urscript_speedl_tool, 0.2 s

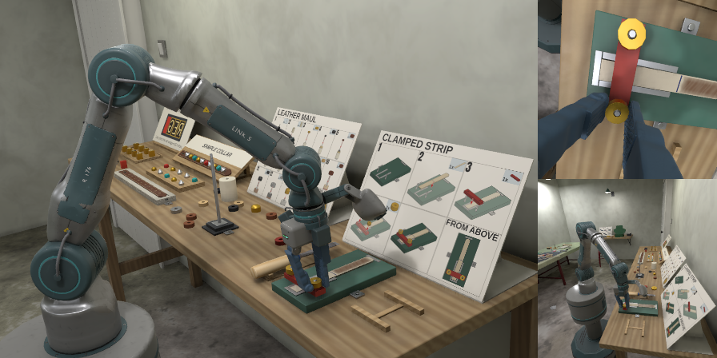R 57 565 1055, 9 100 4, 89 -10 45, 25. Camera 1434, -3 30 95, 100 9 0

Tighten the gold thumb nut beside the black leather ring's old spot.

speedl(in_tool([-0.024, -0.004, 0.000, 0.00, -0.20, 2.08]), a=5)
rq_move(213)
